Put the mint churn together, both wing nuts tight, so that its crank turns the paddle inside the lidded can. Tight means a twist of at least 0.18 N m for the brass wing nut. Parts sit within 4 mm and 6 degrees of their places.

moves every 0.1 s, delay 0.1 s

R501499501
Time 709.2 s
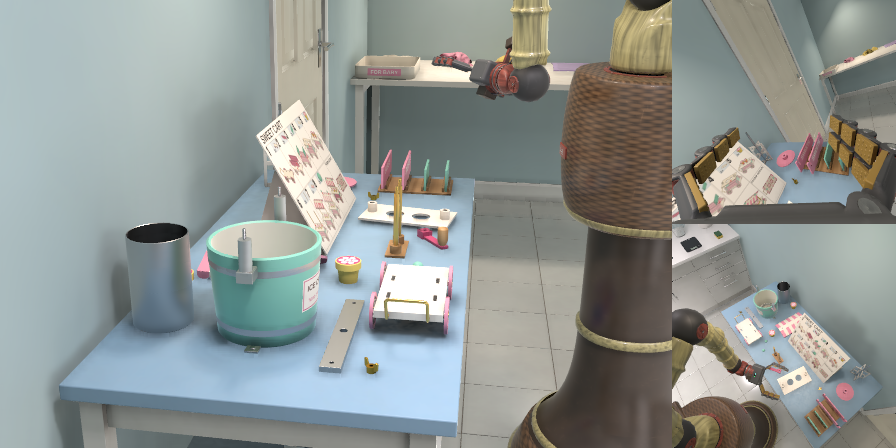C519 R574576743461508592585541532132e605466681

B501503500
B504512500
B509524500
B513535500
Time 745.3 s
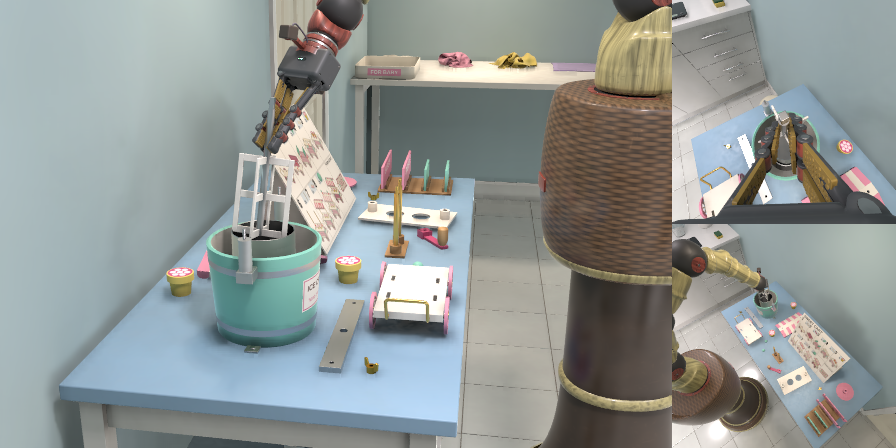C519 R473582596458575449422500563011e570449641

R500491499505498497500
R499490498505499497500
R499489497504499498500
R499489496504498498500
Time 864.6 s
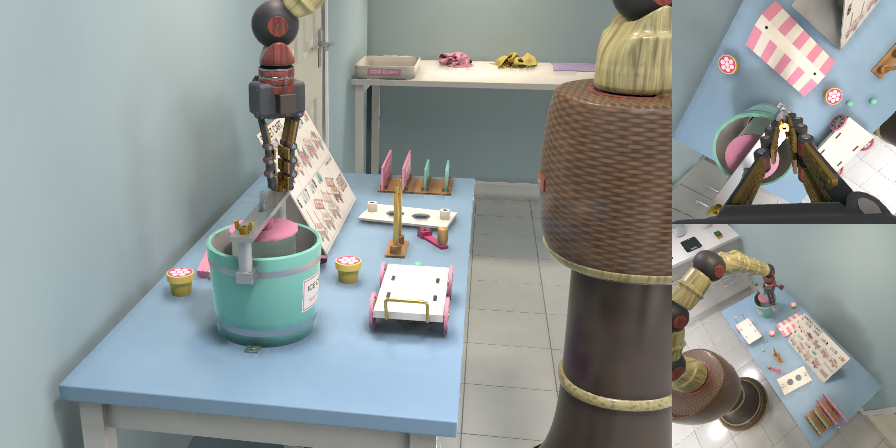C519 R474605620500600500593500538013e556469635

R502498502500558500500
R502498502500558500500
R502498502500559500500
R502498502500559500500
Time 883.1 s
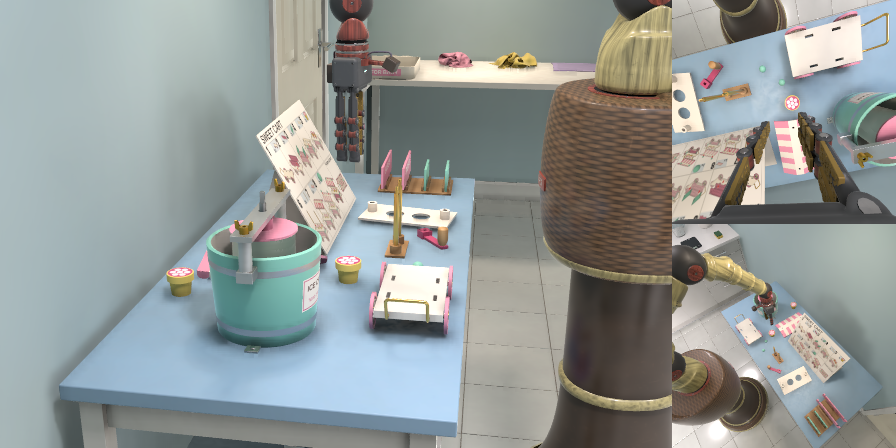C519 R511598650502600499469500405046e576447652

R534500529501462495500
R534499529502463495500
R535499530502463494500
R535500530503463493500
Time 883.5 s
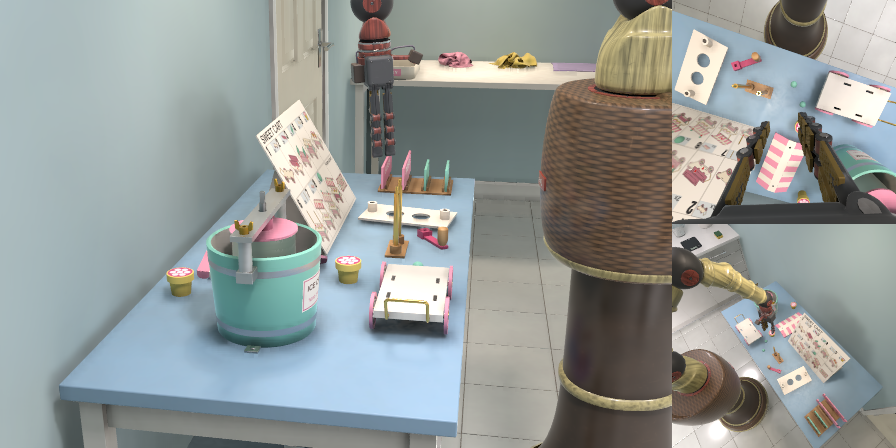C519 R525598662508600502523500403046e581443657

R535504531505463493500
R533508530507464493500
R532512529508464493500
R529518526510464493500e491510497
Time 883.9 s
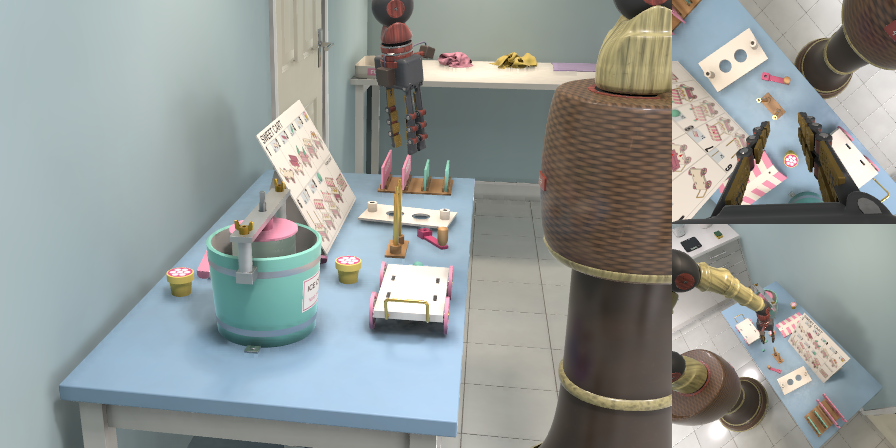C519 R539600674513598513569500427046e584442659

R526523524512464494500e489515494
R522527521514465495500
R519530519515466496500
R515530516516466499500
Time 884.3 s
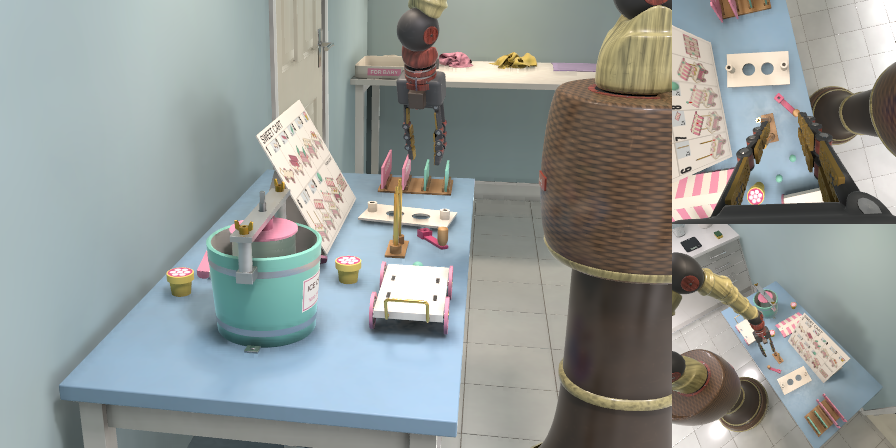C519 R550610684511594533595500470046e582447658

R513531515516465501500
R511535514517466503500
R509539514517468505500
R507541514513476505500
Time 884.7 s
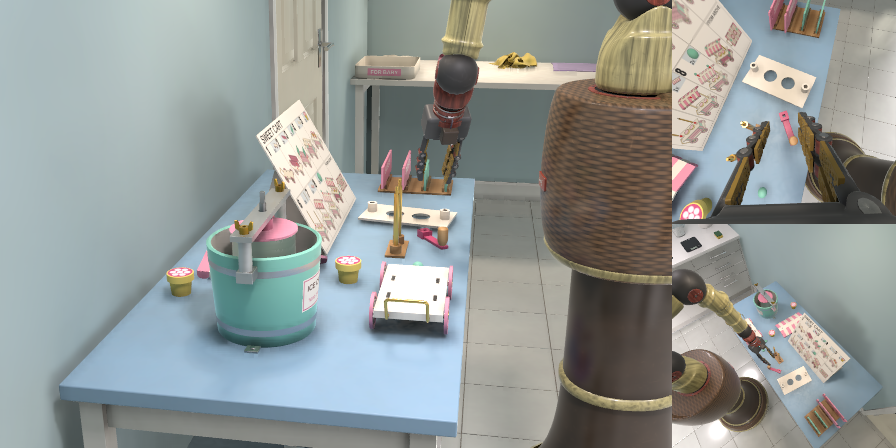C519 R556623691491584554598499518046e585463653

R503538513509484505500e486549504
R499530511
R497522508501497502500e481525506
R497509505e490512504
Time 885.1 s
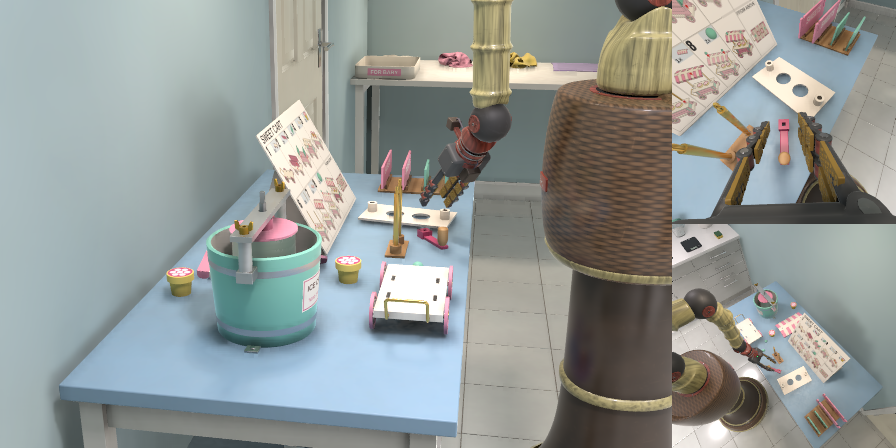C519 R558639696473575561591499542046e582483654

Re495505502
R502498500500500501500
hold
R500501502
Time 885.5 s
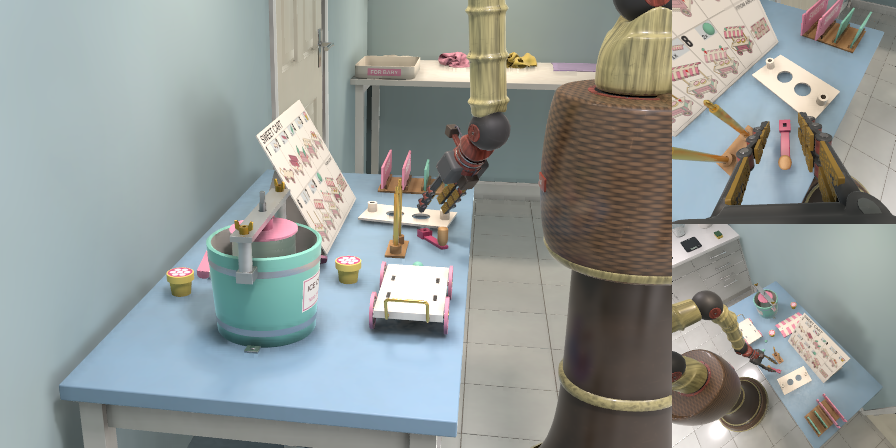C519 R557642697472574560591500542046e580486655

R498510506
R497519510500501500500
R496524513
R496525513500501500500e481527512
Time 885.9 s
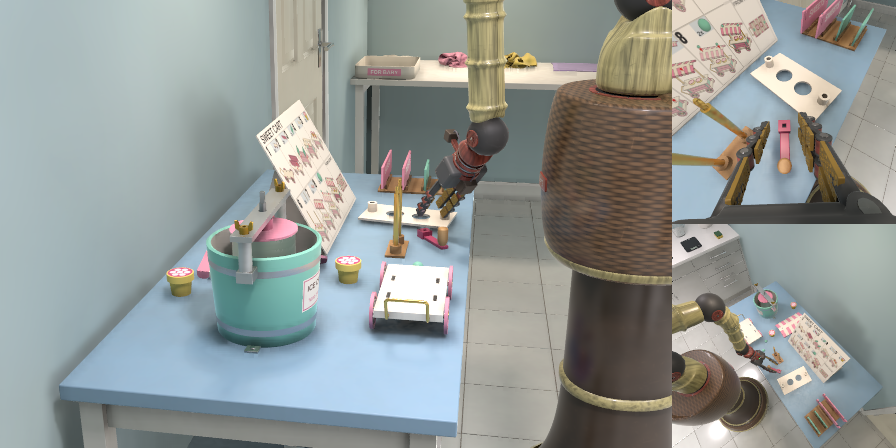C519 R557646699472574561591500542046e579490657

R498522512
R498517509
R498510506500500501500
R500506503
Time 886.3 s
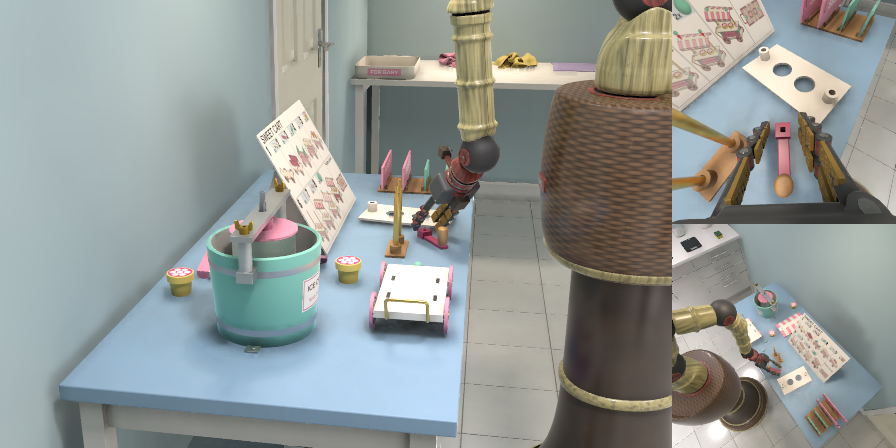C519 R555656704473574561591500541046e573499662

R501502502
hold
hold
hold
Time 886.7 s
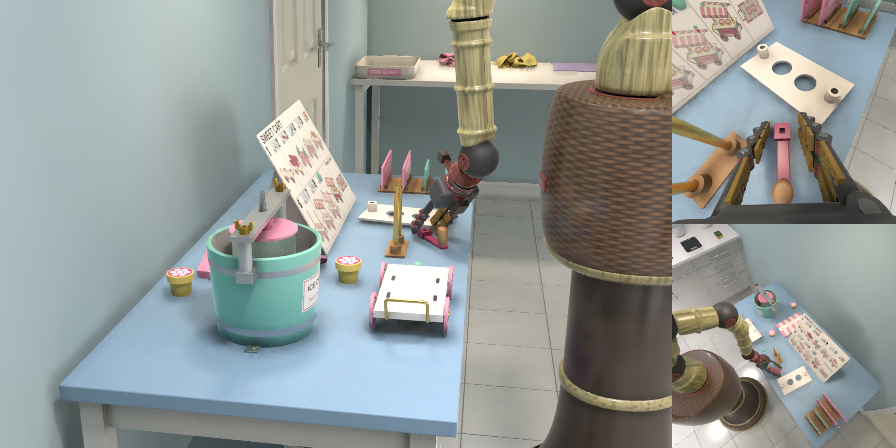C519 R555658705472574561591500541046e573502663

hold
hold
R501499499
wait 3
R501498501500500500460
R501498501500500500460
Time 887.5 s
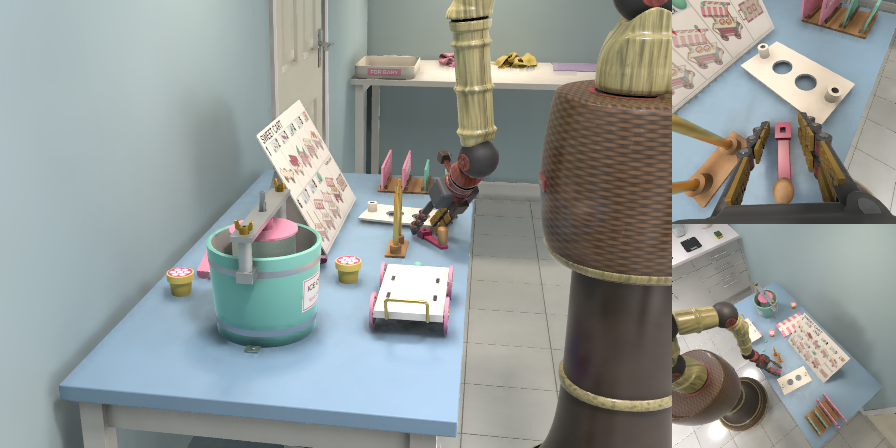C519 R555658705472574561591500541046e573502662

R500499500500500500460
R500499500
R501499500500500500460
R502498501500500500462
hold
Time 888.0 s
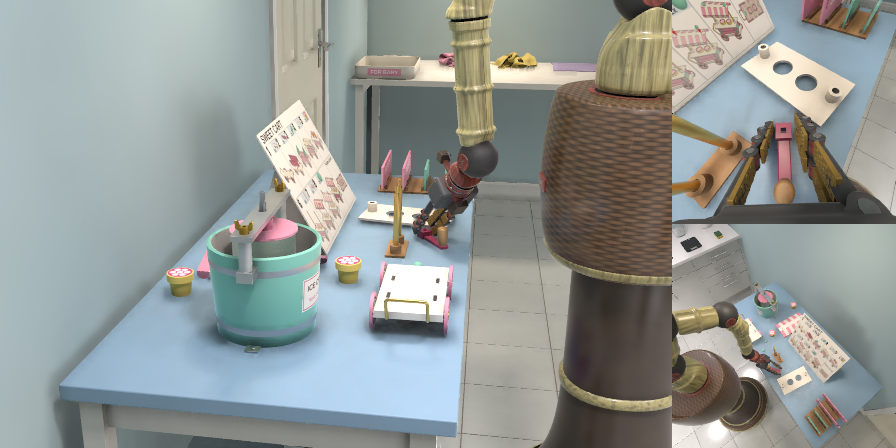C519 R554658704473574561591500541030e573502662

hold
R500499500
hold
hold
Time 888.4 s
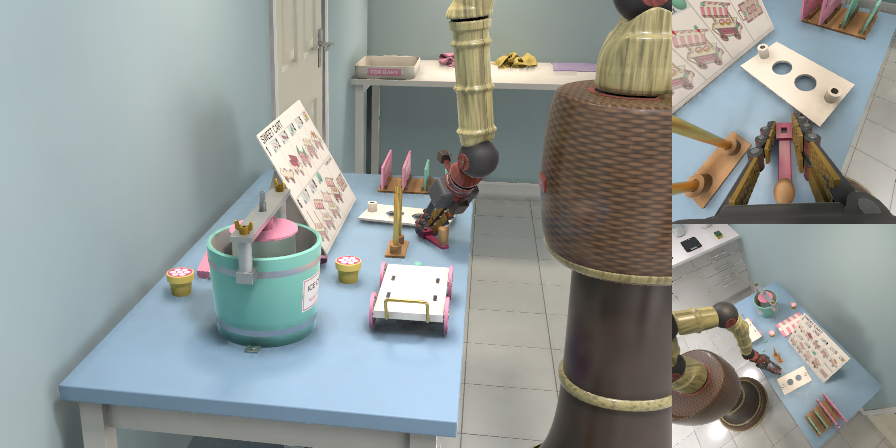C519 R554658705473574561591500541025e573502662

hold
R501484500
R501468500
R500453499
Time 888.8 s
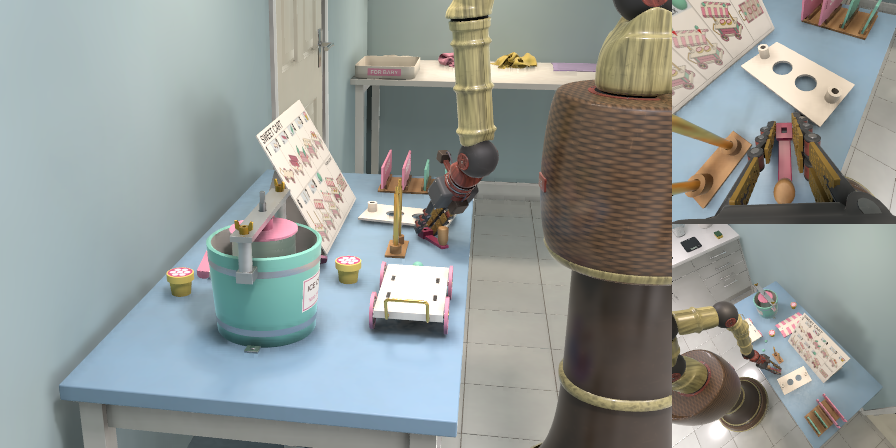C519 R554656704473574561591500541025e573500662

R500446498500499500500
R497443495500497500500
R495443492500496500500
R492445487501495500500
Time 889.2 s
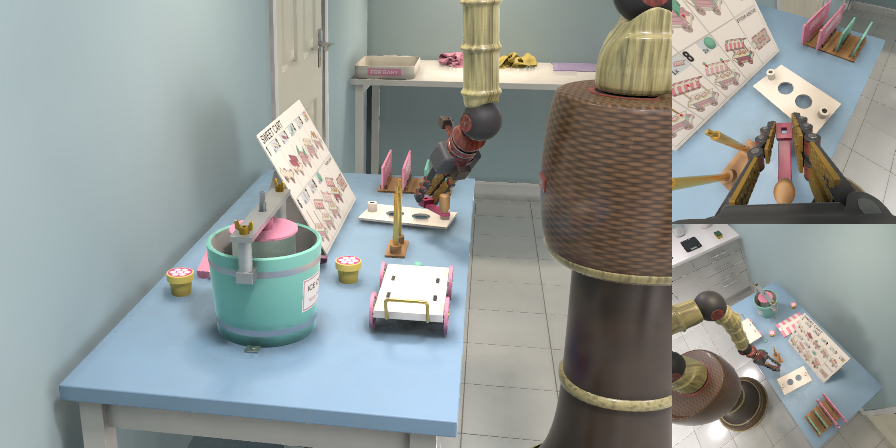C519 R554635703471574560590500543025e580480661

R487447481501493500500
R482455473500490500500
R477463465500488500500
R473473459500486500500
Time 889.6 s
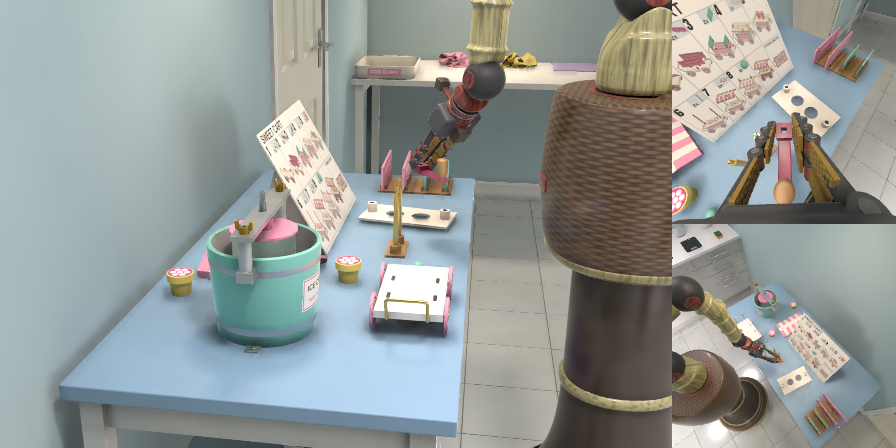C519 R548615696465574557585500552025e590460655

R470482454500485500500
R469489452500485500500
R468493452500485500500
R468495452499485500500
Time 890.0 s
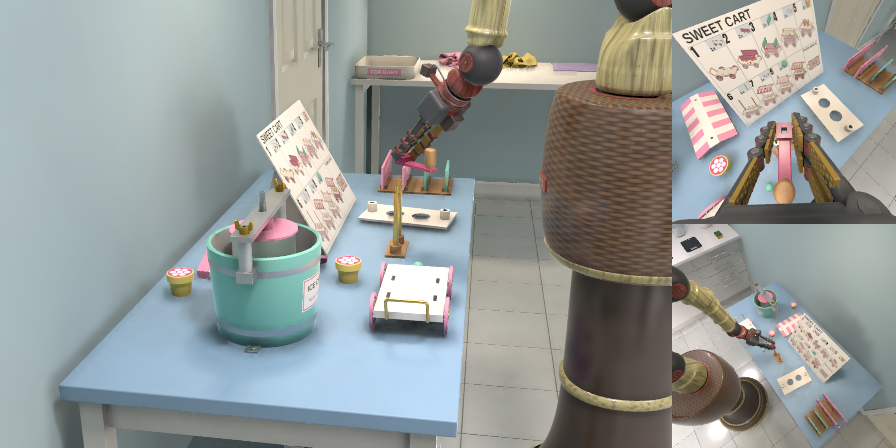C519 R537607678455574550574500568025e592454646

R469495452499486500500
R470495452499486500500
R469494452499486500500
R469494452499487500500
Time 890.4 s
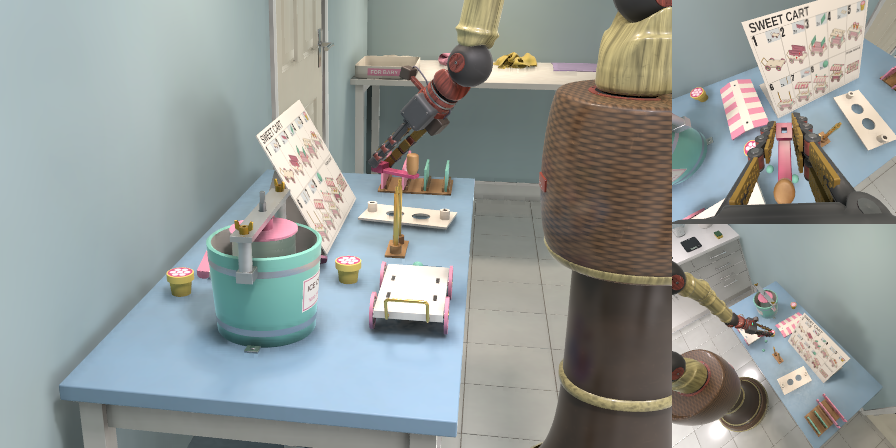C519 R523605658446574540559499581025e591454638

R469492452499488500500
R469490452499488500500
R470488453499489501500
R471486454499490501500
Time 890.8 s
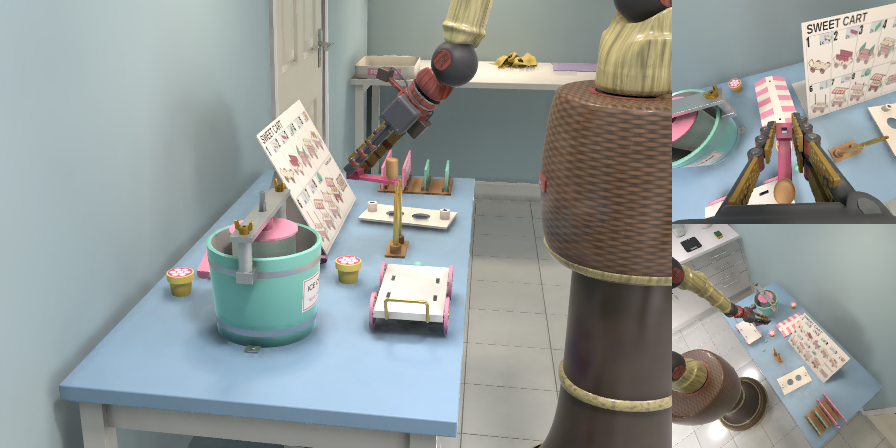C519 R510603638440574530545499590025e588454631

R471484454500490500500
R471481455500490500500
R472481455499491500500
R473481456499491500500
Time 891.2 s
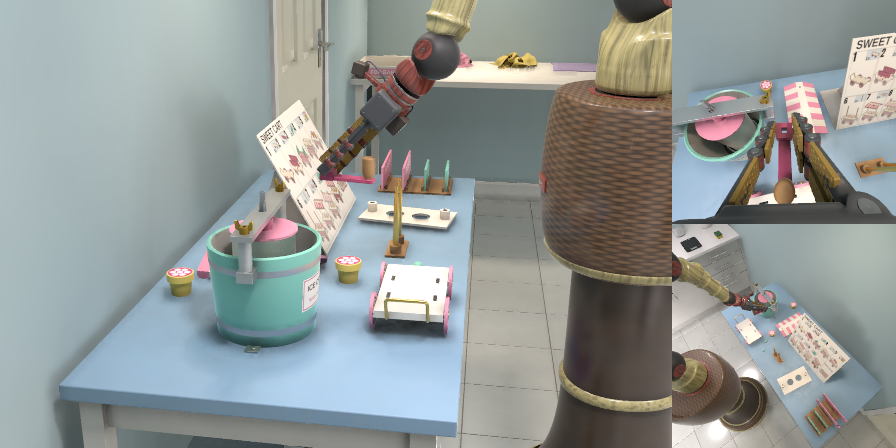C519 R497598619436574522532499595025e586453624

R473481457499492500500
R475483461500493500500
R478487465500494501500
R482494471499495501500
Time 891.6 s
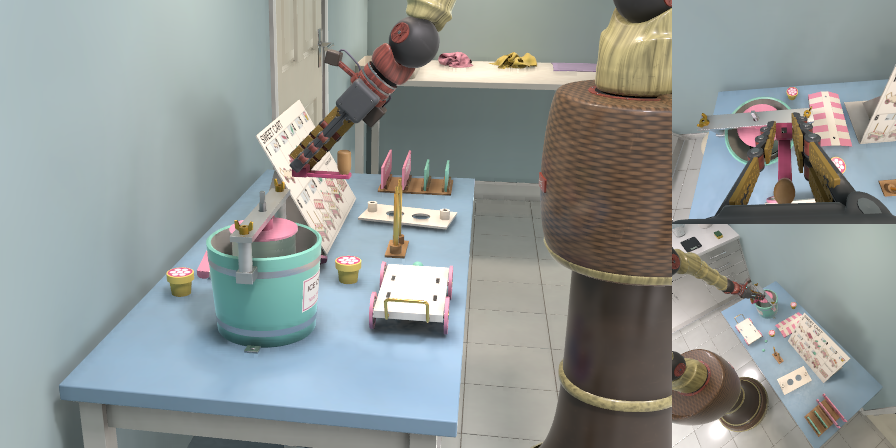C519 R485591601435574515521499598025e583452619

R485499478499497501500
R491503485500498500500
R495504490
R499503496
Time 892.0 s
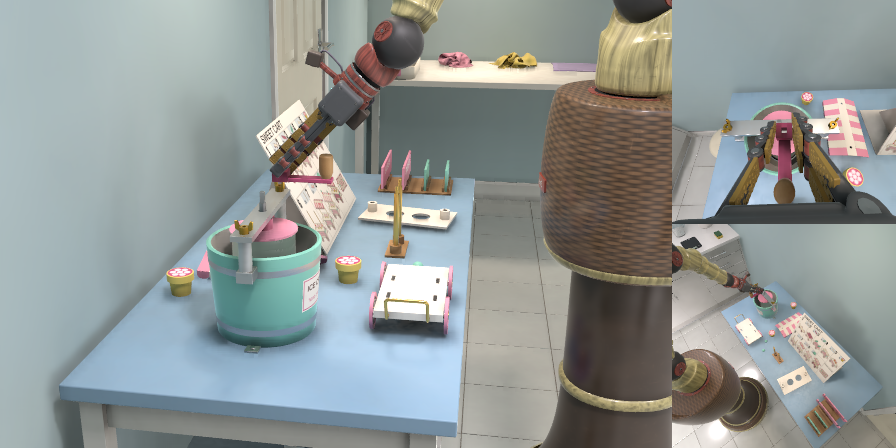C519 R478591591434574512517499599025e580455614

hold
hold
hold
R501498501
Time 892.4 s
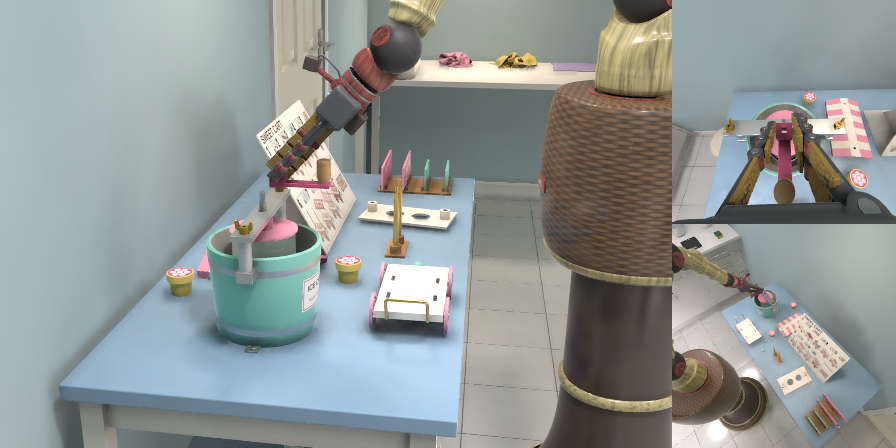C519 R477592590434574511516500599025e579456613

hold
hold
hold
hold
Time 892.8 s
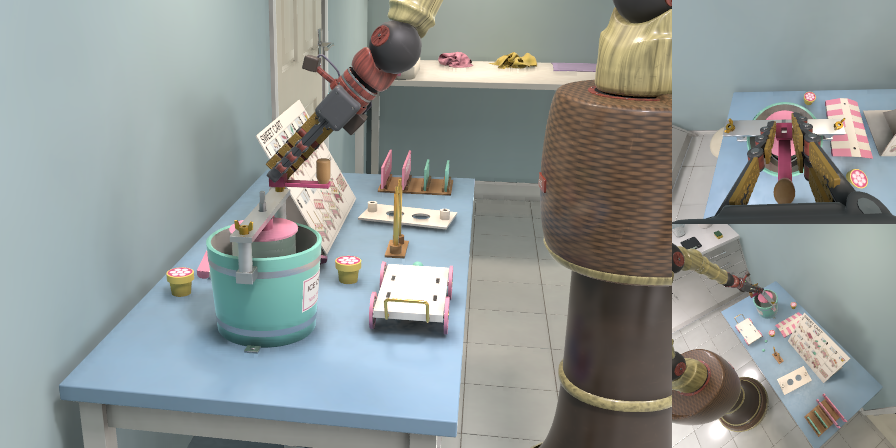C519 R477592589434574511516499599025e579456613

hold
hold
hold
R502498502
R502498503
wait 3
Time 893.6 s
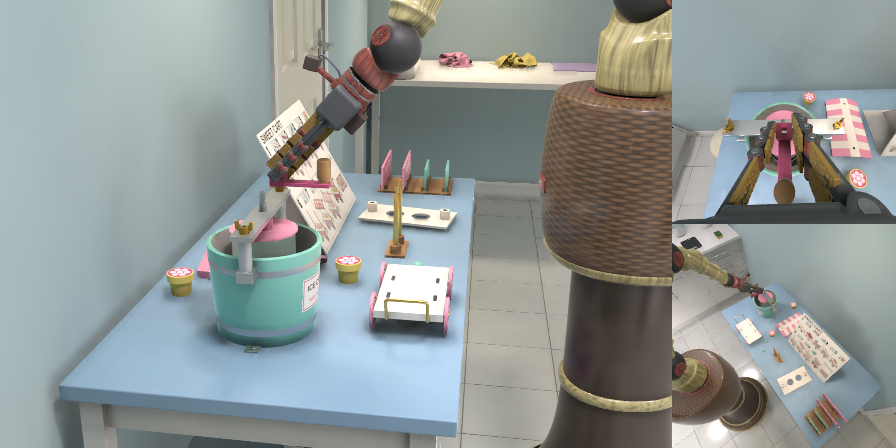C519 R478592590434574511516499599025e579456614

hold
hold
R501497501
hold
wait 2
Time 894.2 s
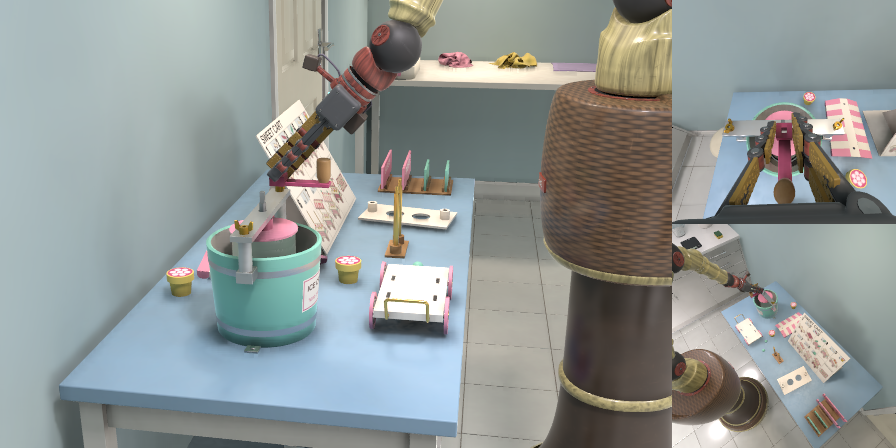C519 R477592590434574511516499599025e579456614

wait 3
R494500502
R487501503
R484503503
R486504502
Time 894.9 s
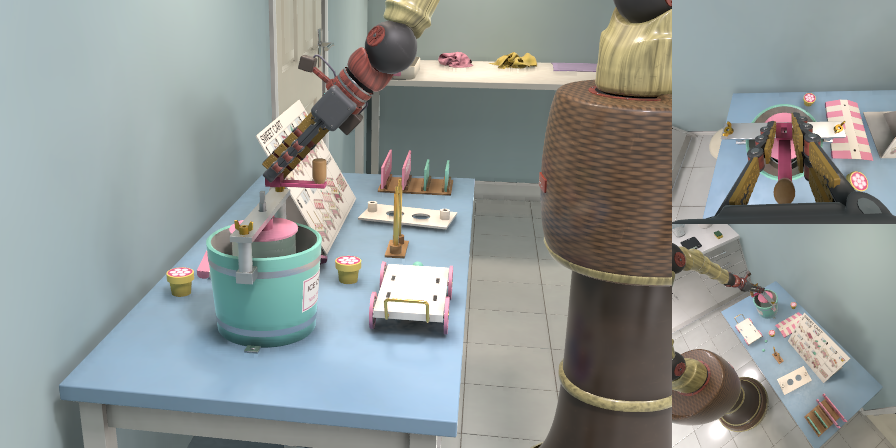C519 R475592590434574511516499599025e577457614

R493504502500500500500
R499503502
R501502501
R502503501
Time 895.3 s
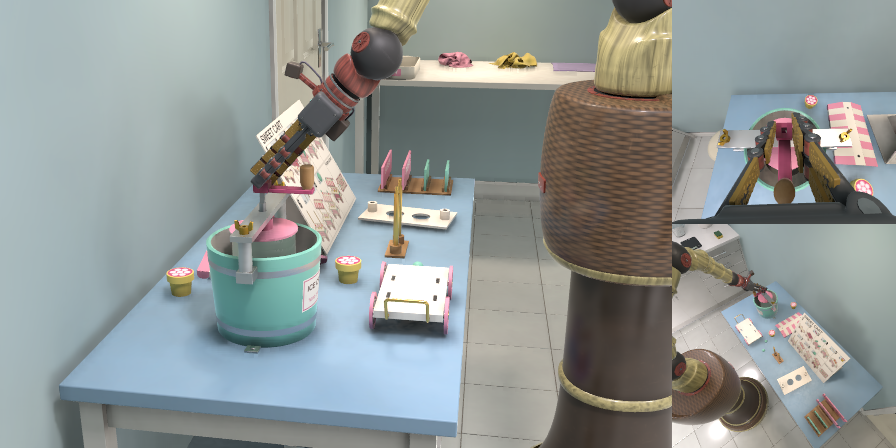C519 R470595591434574511516499599025e574460614

hold
hold
hold
hold
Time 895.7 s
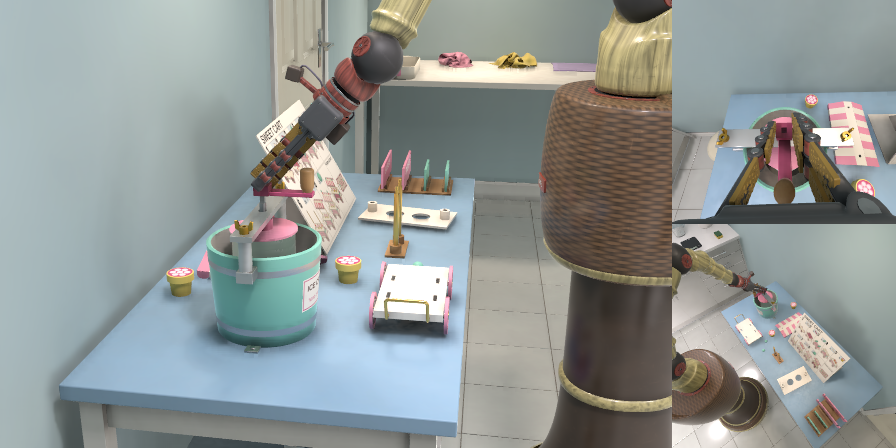C519 R470596590434574511516499599025e574461613

R501503502
R501508502
R502509502
R501506501
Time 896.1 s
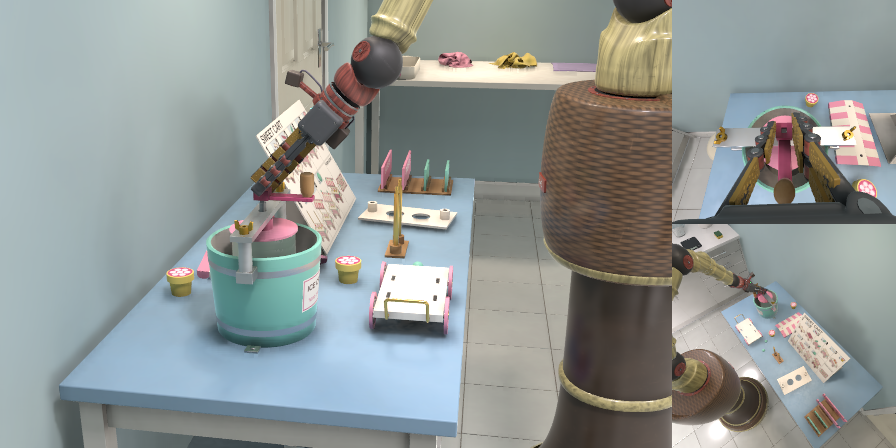C519 R470599591434574511516499599025e573463613

hold
hold
R502499502
hold
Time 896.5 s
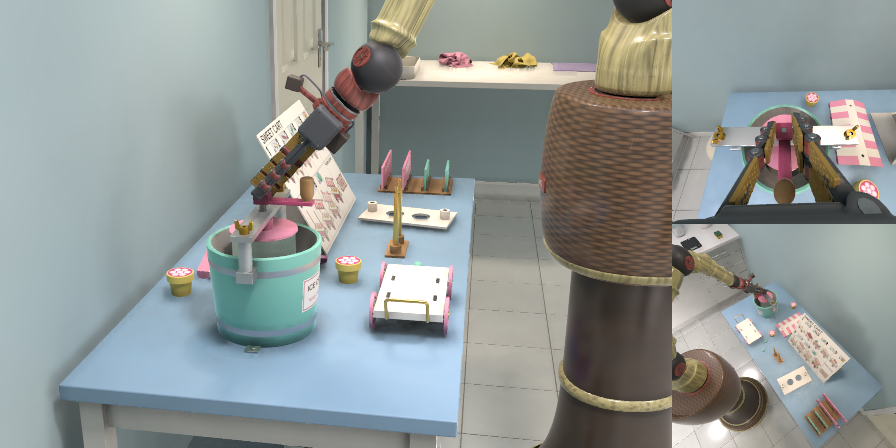C519 R470600591434574511516499599025e573464613

R502499501500500500520
hold
hold
hold
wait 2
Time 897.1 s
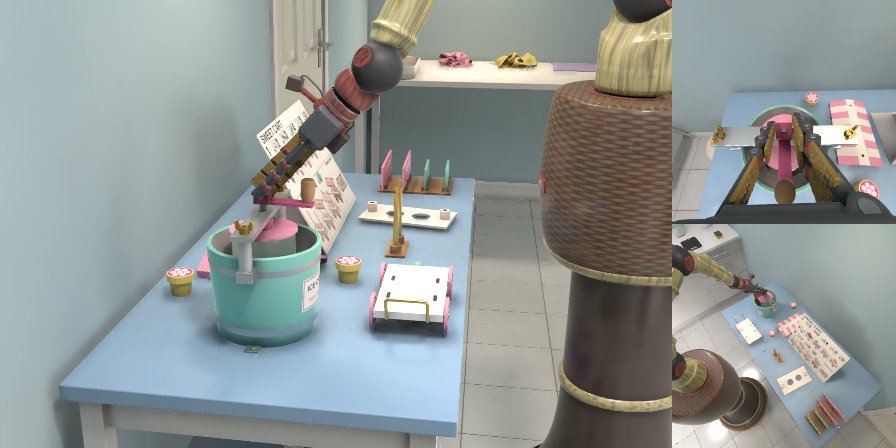C519 R471600591434574511516499599028e573464613

hold
R501498502
hold
hold
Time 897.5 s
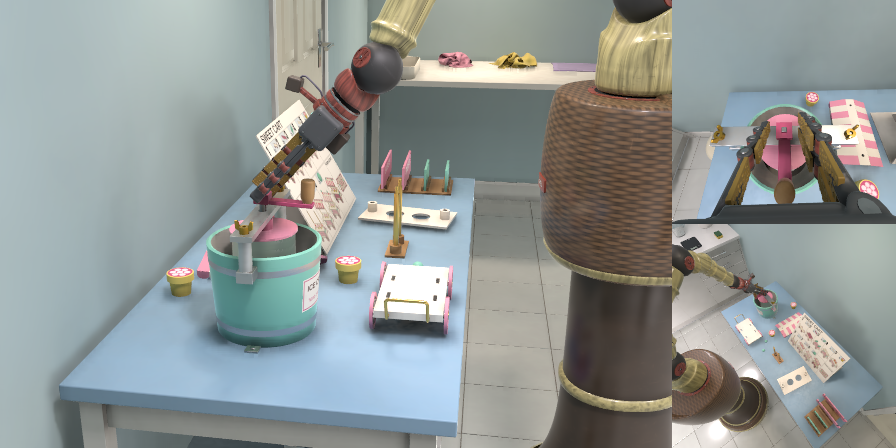C519 R470600591434574511516499599045e573464613

hold
R505485501
R509471500
R515458499
R521456499
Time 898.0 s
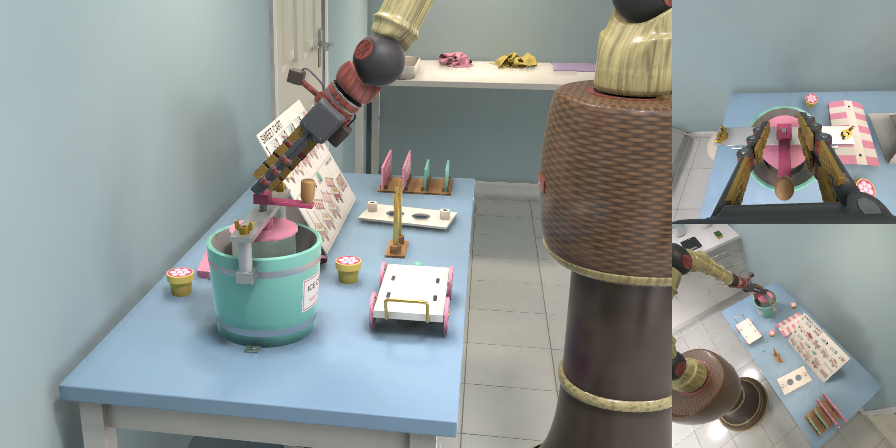C519 R472595590434574511516499599045e575460613

R525457498
R526462497
R521470497500500499500
R515478498
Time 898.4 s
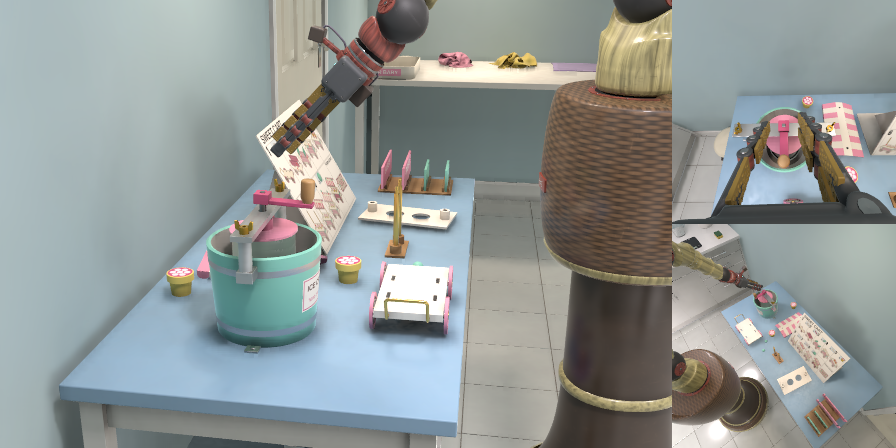C519 R481579589433574511516500599045e586447616

R508488500
R504495501
hold
hold
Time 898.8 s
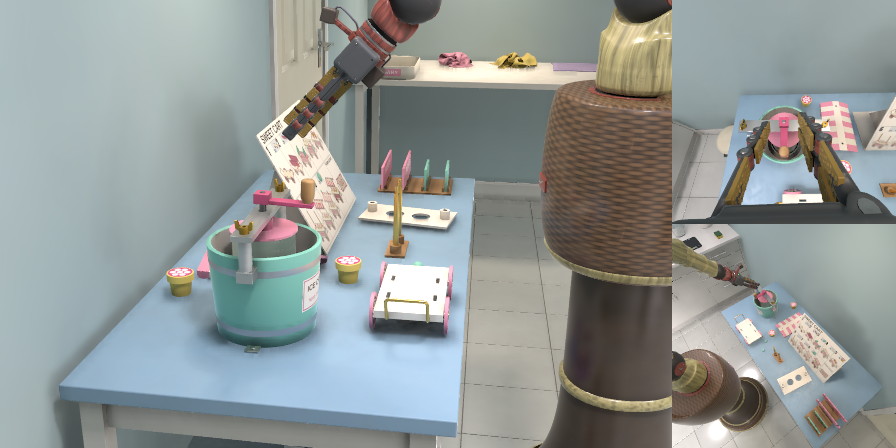C519 R485573588434574511516499599045e590442617

hold
hold
hold
hold
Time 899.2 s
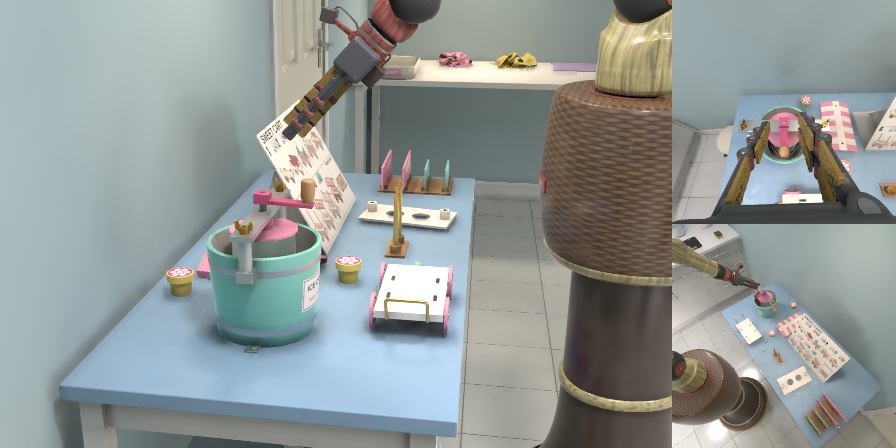C519 R485573588434574511516499599045e590442617

hold
hold
hold
hold
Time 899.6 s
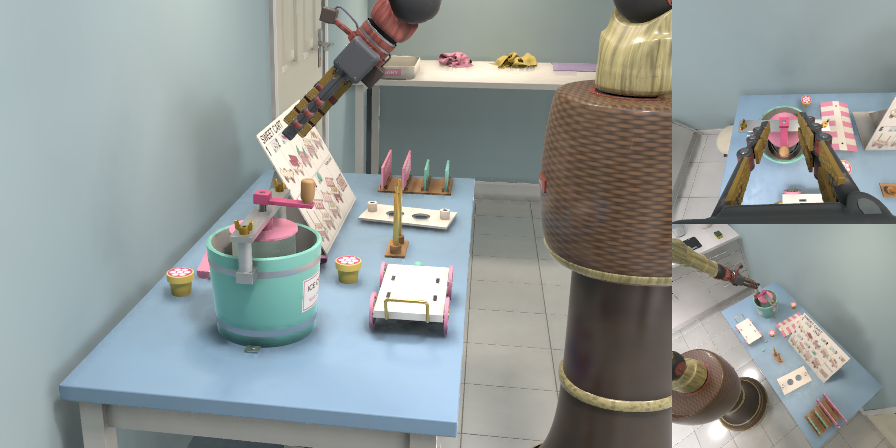C519 R485573588434574511516499599045e590442617

done
